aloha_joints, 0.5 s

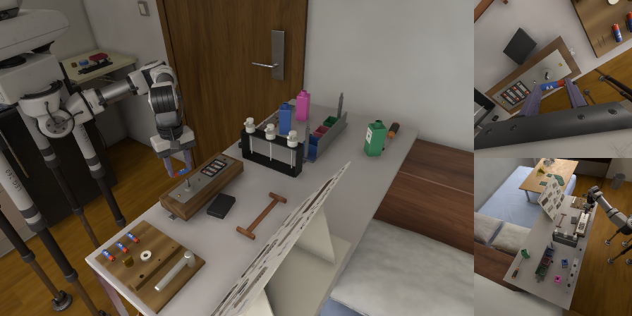R joints -58 97 78 113 78 98 -19, 684 5 129, 0 0 -100, -60 -80 0, 46. Torso joints 617. Base. Camera 1146 -582 679, -34 73 -59, 93 37 -7
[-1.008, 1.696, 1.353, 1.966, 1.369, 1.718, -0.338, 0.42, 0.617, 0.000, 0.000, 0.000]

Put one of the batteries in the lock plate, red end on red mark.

[-1.101, 1.662, 1.385, 1.841, 1.432, 1.725, 0.841, 0.33, 0.616, 0.000, 0.000, 0.000]
